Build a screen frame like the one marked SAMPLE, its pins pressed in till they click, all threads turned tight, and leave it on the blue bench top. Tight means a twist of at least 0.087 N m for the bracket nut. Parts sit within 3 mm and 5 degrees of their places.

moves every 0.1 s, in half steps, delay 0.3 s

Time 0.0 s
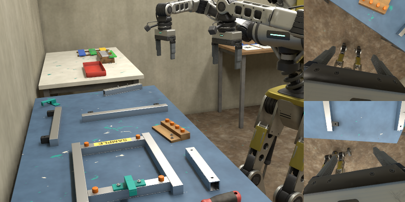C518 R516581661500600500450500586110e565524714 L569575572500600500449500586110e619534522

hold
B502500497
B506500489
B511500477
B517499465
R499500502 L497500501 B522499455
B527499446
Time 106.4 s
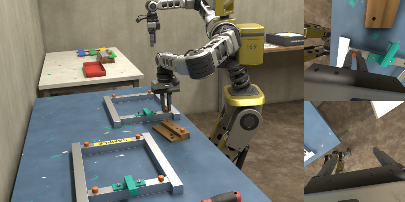C518 R502581761500600500509500600110e573525774 L512627599500600500403500476015e539564532

L500502500
L500500500
hold
hold
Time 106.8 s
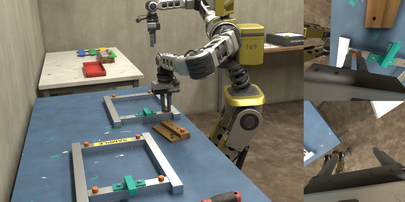C518 R502581761500600500509500600110e573525774 L512627599500600500403500476014e539564532

hold
L500500500500500500514
hold
hold
hold
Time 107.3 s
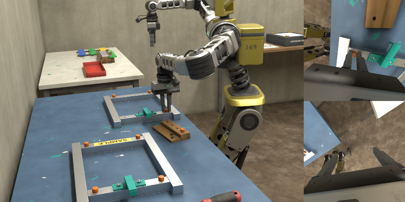C518 R502581761500600500509500600110e573525774 L512627599500600500403500476017e539564532

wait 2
L498486499
L497470497
L494458479
L491458457
L486472424
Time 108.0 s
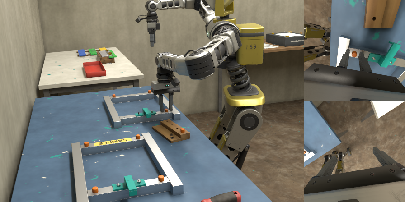C518 R502581761500600500509500600110e573525774 L512626599500600500403500476028e539564532

L484490400
L492500386
L506500382
L527500385
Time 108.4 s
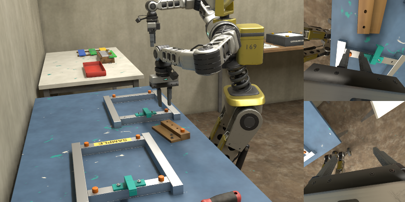C518 R502581761500600500509500600110e573525774 L510618587500600500403500476028e552558526

L545500393
L556500404e609476499
L560500418e603480508
L546500443
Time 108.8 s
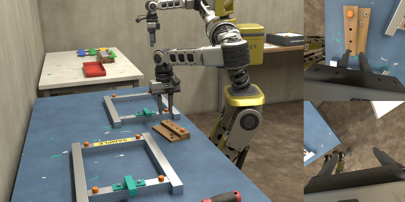C518 R502581761500600500509500600110e573525774 L513618562500600500403500476028e575552522

L530502466
L514500483
hold
hold
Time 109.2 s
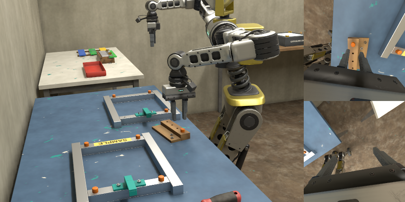C518 R502581761500600500509500600110e573525774 L524618547500600500403500476028e591548524

hold
hold
L500510500
L500522500
L500536500
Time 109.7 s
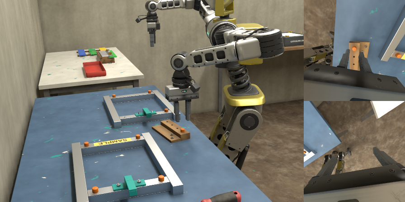C518 R502581761500600500509500600110e573525774 L525618546500600500403500476028e592548524

L500544500
L500538500
L500526500
L500514500
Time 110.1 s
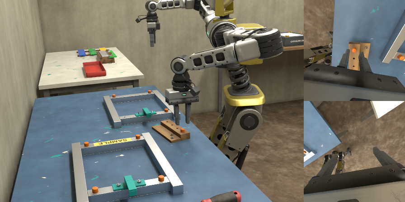C518 R502581761500600500509500600110e573525774 L525622546500600500403500476028e591548524

hold
hold
L500500500500500500472
hold
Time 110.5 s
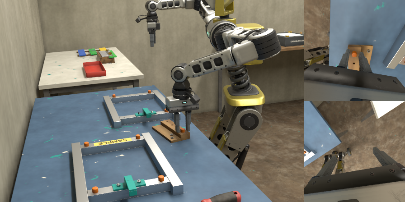C518 R502581761500600500509500600110e573525774 L525628546500600500403500476028e588548523

hold
hold
hold
hold
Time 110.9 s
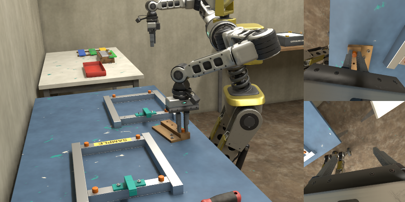C518 R502581761500600500509500600110e573525774 L525629546500600500403500476014e588548523

L500482500
L497462501
L489440509
L475428519
L447446542
L419474562
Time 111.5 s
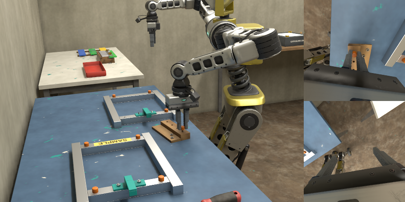C518 R502581761500600500509500600110e573525774 L524623546500600500403500476014e590548524

L402494576
L397500578
L397500580
L397500580e370524538
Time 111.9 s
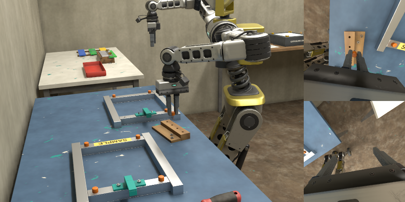C518 R502581761500600500509500600110e573525774 L511613556500600500403500476014e571553522

L395500580
L397500578
L407502573
L419504562
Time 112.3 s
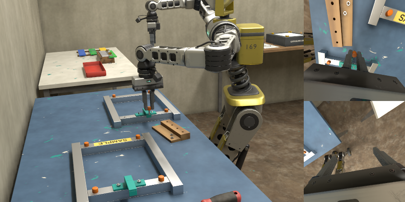C518 R502581761500600500509500600110e573525774 L492614571501600500403501476014e549558527

L447514540
L475522519
L492518504
hold
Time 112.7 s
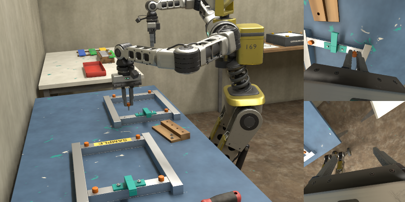C518 R502581761500600500509500600110e573525774 L472614586501600500403501476014e527561540

hold
hold
hold
hold
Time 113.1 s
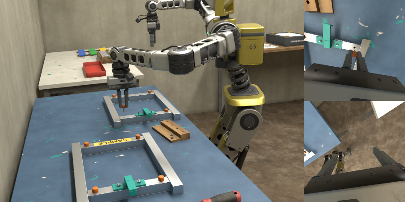C518 R502581761500600500509500600110e573525774 L469617588500600500403500476014e524562543

hold
L501514498
L499526497
L499530497
L500526500
L500528500
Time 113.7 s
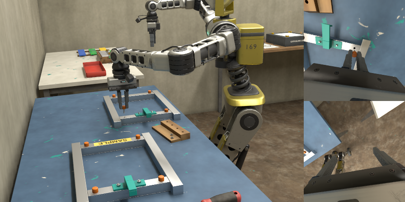C518 R502581761500600500509500600110e573525774 L469619588500600500403500476014e525563543

L500530500
L500532500
L500532500
hold
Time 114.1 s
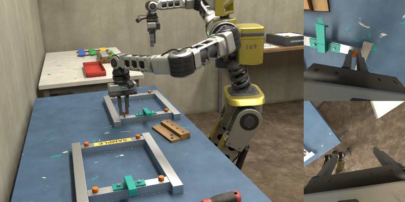C518 R502581761500600500509500600110e573525774 L469625588500600500403500476014e525565543

hold
L500510500
L500504500
L500502500
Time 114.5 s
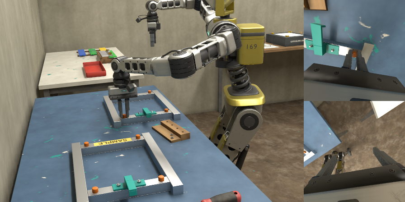C518 R502581761500600500509500600110e573525774 L469627588500600500403500476014e525566543

hold
hold
L500502500500500500514
hold
L500500500
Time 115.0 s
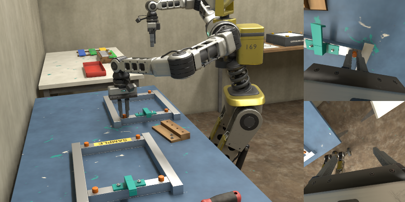C518 R502581761500600500509500600110e573525774 L469627588500600500403500476014e525566543

hold
hold
hold
hold
hold
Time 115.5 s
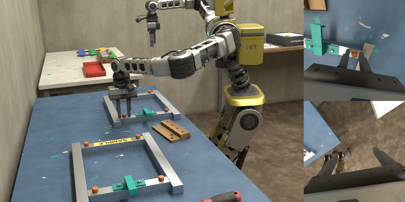C518 R502581761500600500509500600110e573525774 L469627588500600500403500476028e525566543

L500484500
L503468499500502500490
L513456487500512500500
L528458473500524500500
L550472455500540500500
L568490440500556500500
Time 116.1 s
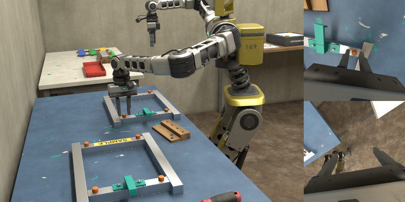C518 R502581761500600500509500600110e573525774 L469623588500600500403500478018e526564542

L583500426500568500500
L591502418500576500500
L595502415501578498500
L594500417499578497500
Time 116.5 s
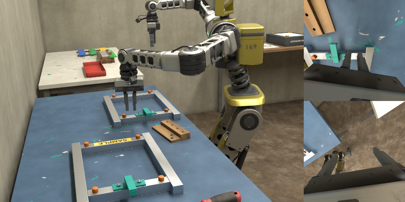C518 R502581761500600500509500600110e573525774 L479618579500600500400500505018e535561534

L591500420498576499500
L585502426500572500500
L568506440501558498500
L548514455501542498500e559488500
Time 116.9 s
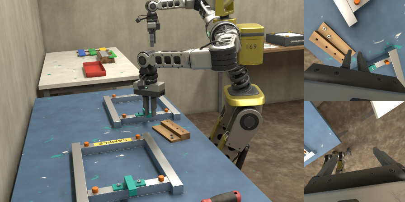C518 R502581761500600500509500600110e573525774 L501618559500600500422500563018e566554522

L527526475498524499500
L512530489498512499500
L503520497
L498508499500500500500
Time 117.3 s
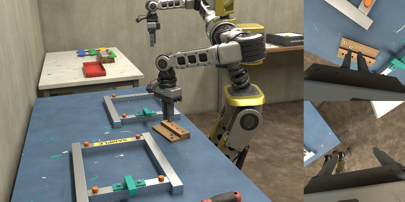C518 R502581761500600500509500600110e573525774 L513619549500600501449500586018e579551522

hold
L500500500
hold
hold
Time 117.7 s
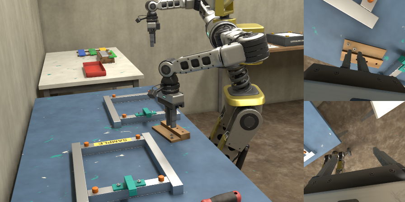C518 R502581761500600500509500600110e573525774 L515624547500600500454500589018e580551522

hold
L500516500
L500534500
L500540500
L500536500
L500522500
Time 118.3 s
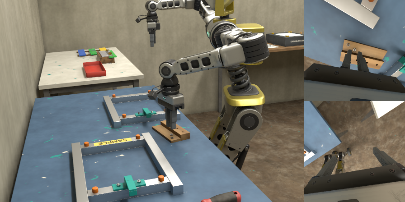C518 R502581761500600500509500600110e573525774 L515626547500600500454500589018e580551522

L500510500
hold
hold
L500498500500500500482
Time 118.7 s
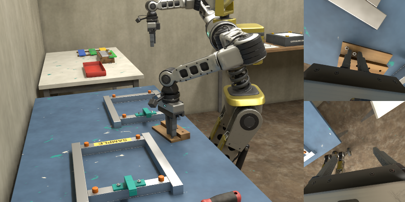C518 R502581761500600500509500600110e573525774 L515632547500600500454500589018e577551522

hold
hold
hold
hold
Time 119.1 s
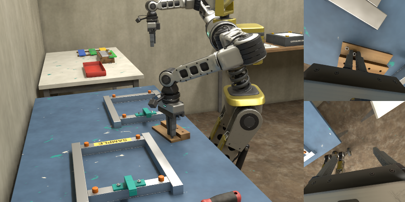C518 R502581761500600500509500600110e573525774 L515632547500600500454500589009e577551522

hold
L500486500
L499466502500498500500
L498444508500488500500
L496432513500476500500
L492448525500454500500
